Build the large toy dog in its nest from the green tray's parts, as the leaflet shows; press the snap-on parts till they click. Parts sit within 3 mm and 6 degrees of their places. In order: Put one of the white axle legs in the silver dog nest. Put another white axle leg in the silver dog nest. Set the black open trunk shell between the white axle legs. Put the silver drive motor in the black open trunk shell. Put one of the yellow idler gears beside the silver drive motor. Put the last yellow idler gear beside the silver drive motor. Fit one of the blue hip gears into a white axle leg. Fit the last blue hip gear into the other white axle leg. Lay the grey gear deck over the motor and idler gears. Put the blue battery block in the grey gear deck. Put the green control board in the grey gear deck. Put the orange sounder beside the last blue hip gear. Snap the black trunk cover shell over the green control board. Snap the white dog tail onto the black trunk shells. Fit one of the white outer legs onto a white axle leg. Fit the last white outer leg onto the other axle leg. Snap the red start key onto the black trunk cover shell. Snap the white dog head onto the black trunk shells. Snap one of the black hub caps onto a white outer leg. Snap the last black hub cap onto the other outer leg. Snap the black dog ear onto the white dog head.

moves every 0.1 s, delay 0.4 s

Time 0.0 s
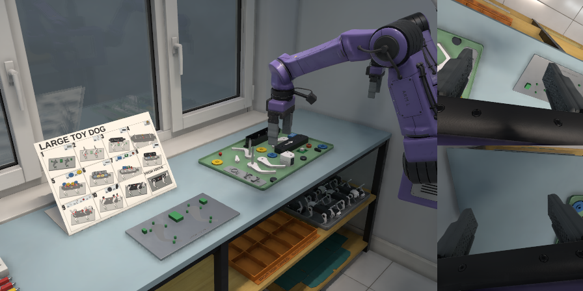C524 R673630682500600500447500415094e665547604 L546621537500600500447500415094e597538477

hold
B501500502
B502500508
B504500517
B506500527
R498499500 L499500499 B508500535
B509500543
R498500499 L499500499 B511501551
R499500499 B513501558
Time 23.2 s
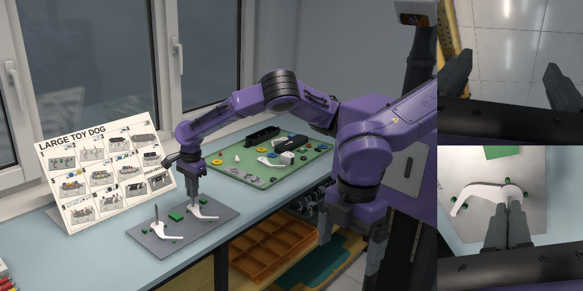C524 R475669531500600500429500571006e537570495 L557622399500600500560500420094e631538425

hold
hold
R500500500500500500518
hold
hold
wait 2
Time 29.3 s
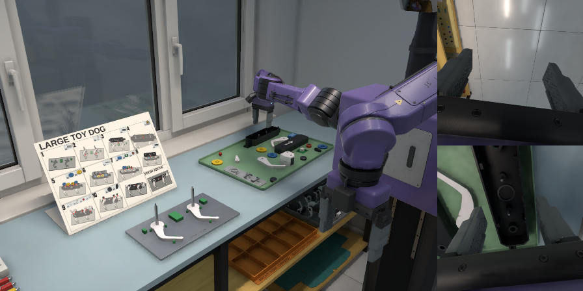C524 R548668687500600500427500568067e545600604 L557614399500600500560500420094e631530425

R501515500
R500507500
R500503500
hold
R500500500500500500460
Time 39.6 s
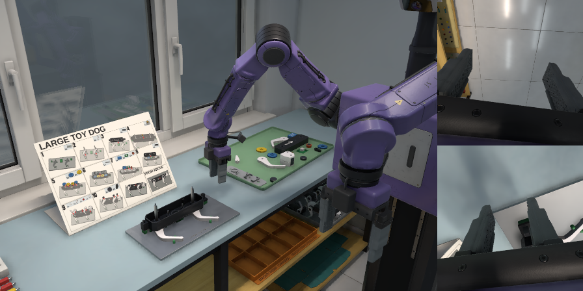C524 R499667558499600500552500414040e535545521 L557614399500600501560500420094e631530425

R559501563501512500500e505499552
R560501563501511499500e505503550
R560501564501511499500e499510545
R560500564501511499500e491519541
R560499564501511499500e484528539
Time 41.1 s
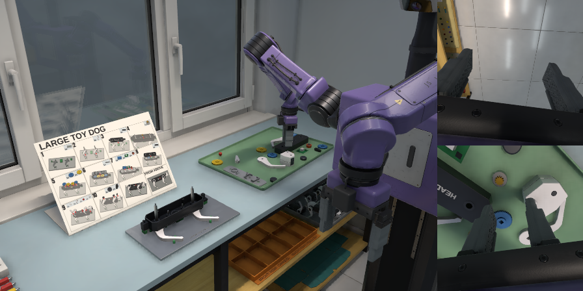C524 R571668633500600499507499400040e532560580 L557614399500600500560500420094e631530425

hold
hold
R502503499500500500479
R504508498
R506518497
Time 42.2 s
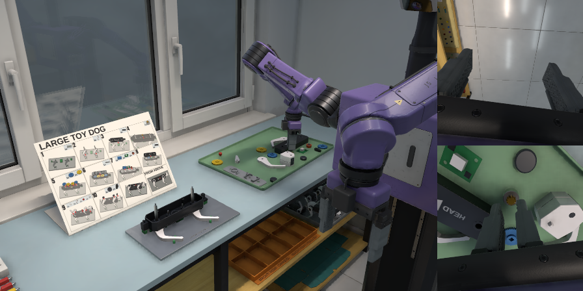C524 R575676635500600500505500400019e532568586 L557614399500600500560500420094e631530425

R500500499500500500481
hold
hold
hold
hold
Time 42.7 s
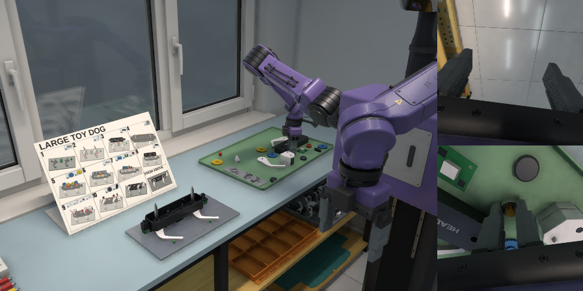C524 R576681635500600500505500400019e533571588 L557614399500600500560500420094e631530425

hold
R500494500
R499486499
R495471495500499500500
R488458489500498500500
R473454475500495500500
R459458462500493500500
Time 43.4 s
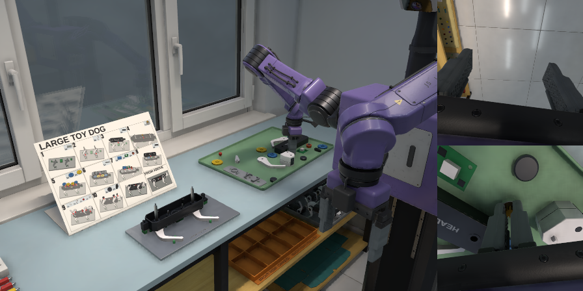C524 R575680635500600500506500400009e533571588 L557614399500600500560500420094e631530425

R446471449499490500500e486466429
R440481442499489500500e489473425
R437489439499489500500e494479423
R436491437499489500500e501482423
R437492437499489500500e507486425
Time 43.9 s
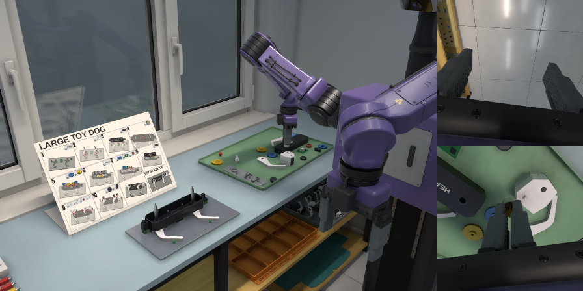C524 R566664626500600501511501401009e529559574 L557614399500600500560500420094e631530425

R437492436499488500500e513489427
R437492436499488500500e517493431
R437492436499488500500e521497436
R438492435499489501500e523500443
R438492435499489501500e523502450
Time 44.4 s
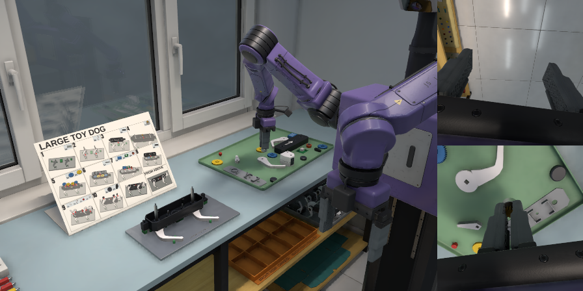C524 R539658601500600501527501404009e527549541 L557614399500600500560500420094e631530425

R438491434499489501500e522504457
R438491434499488500500e519507464
R438492434499488500500e515509470
R439492433499488500500e511510476
R439492433499489501500e506511481
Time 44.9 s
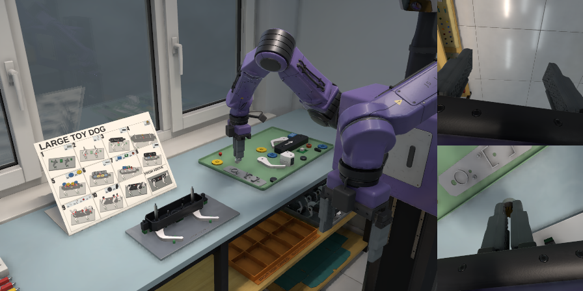C524 R513655574500600501542501409009e535548514 L557614399500600500560500420094e631530425

R440494432499489501500e500514485
R440502432499489501500e492519488
R442512433499489500500e485525492
R448526440499490501500e479531495
R457538450499491501500e476535497
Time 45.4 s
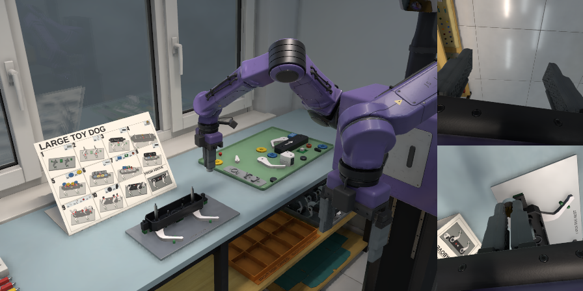C524 R487652547500600501557501418009e541552500 L557614399500600500560500420094e631530425

R471544466e478534498
R483543480499497501500e482530499
R492533492e488521500
R497521497e493512501
R499510499499500501500e496506501
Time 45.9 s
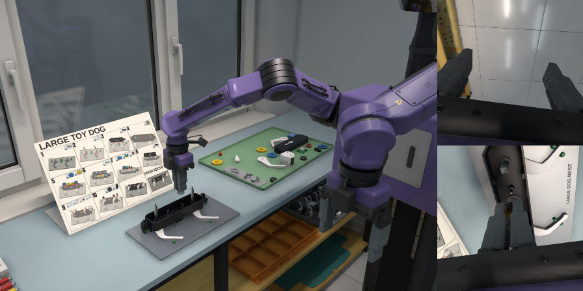C524 R465660522501600501569500427009e535563496 L557614399500600500560500420094e631531425

hold
R500501500
hold
hold
hold
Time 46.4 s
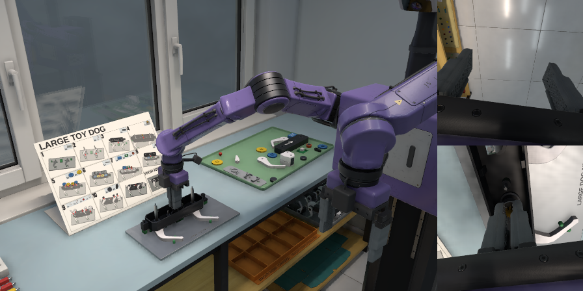C524 R462671519500600500570500428009e530572496 L557614399500600500560500420094e631530425

hold
R500501500
R500502500
R500505500
R500506500
R500507500
R500506500
R500505500
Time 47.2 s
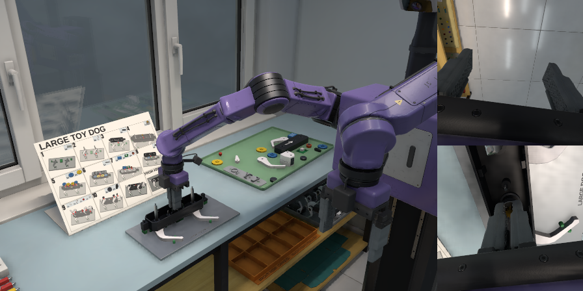C524 R462672519500600500570500428009e530572496 L557614399500600500560500420094e631530425

R500505500
hold
hold
hold
R500501500500500500514
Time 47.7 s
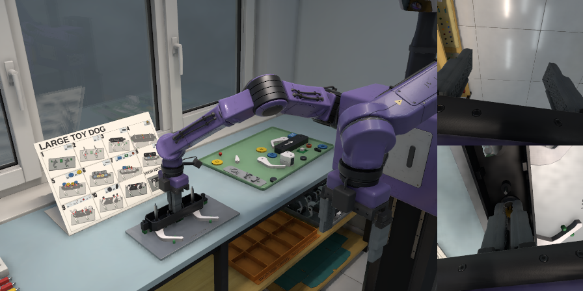C524 R462675519500600500570500428009e529574497 L557614399500600500560500420094e631530425

R500501500500500500510
hold
hold
R501498500
R501494500
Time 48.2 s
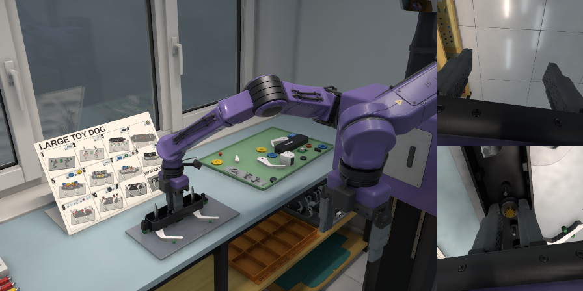C524 R462675519500600500570500428023e529574497 L557614399500600500560500420094e631530425

R501486501
R501472504
R503458510e511477501
R508453526
R514456544500499499500
R520470563
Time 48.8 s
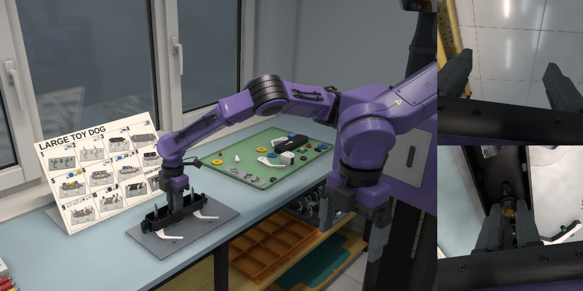C524 R463674519500600500570500428019e529573497 L557614399500600500560500420094e631530425

R523484575500498499526e494481525
R525495581e488488528
R526499583500498500500e485491532
R527500583e483492537
R527500584501498500500e483494541
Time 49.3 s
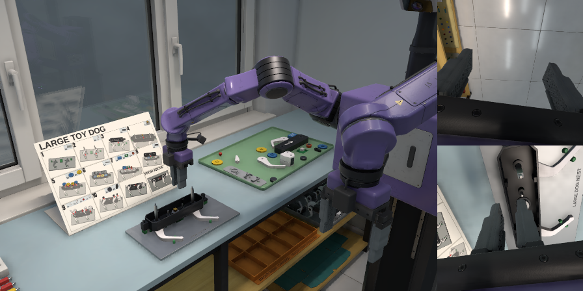C524 R466657531500600500570500429019e533561500 L557614398500600501560500420094e631530425

R527500584e482498545
R527501584501498500500e483500548
R526504584e483504552
R526509584e484509556
R525520582501499500500e484517560
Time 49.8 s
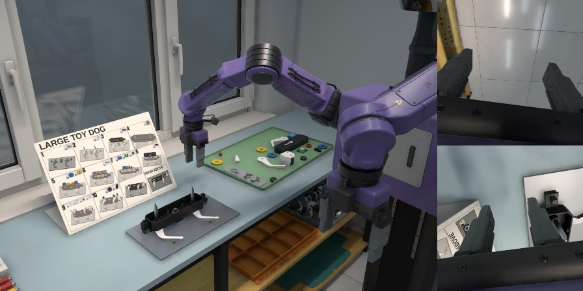C524 R477655566500600499572500431045e527557515 L557614399500600500560500420094e631530425

R524532576501498500500e485525562
R520540562e487529554
R514541545
R507532526
R503520511
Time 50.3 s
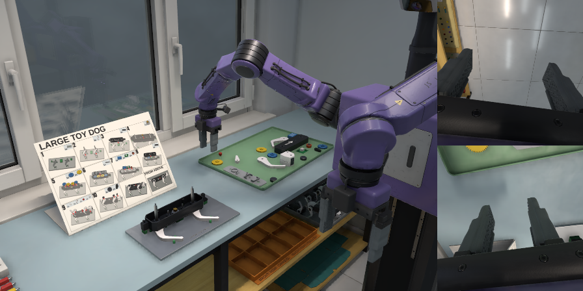C524 R488658601500600499574500432045e520559538 L557614399500600501560500420094e631530425

R500509503
hold
hold
hold
R501503501500500500479
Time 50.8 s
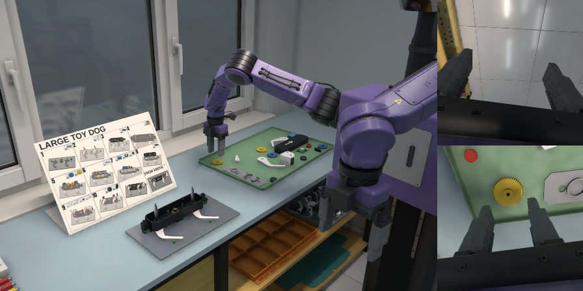C524 R494673620500600500575499433045e516569555 L557614399500600500560500420094e631530425

R502508502
R503516504
R502522504500499500500
R502521503
R501516501
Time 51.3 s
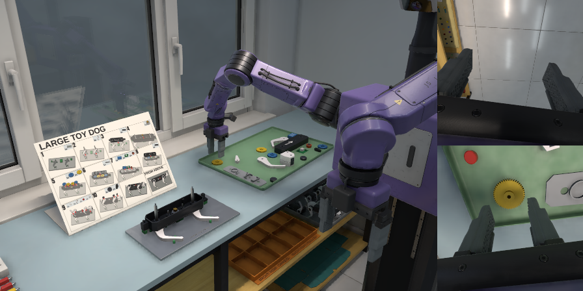C524 R495674620500600500575500433031e516569556 L557614399500600500560500420094e631530425

hold
R500503500
hold
R500500500500500500475
hold
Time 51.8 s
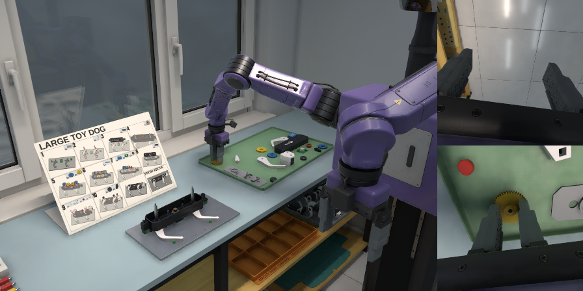C524 R495682621500600500575500434024e515573559 L557614399500600500560500420094e631530425

hold
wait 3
R500493500
R499486498
R496477489e501487483
R492473477e501483473
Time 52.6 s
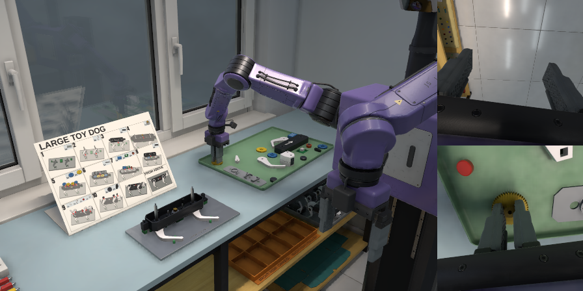C524 R495682621500600500575500434015e515574560 L557614399500600500560500420094e631530425

R486475457500501500500e502479460
R481480439e503480450
R477484425500502500500e506481442
R476485418e510483439
R476484415499502499500e515485440
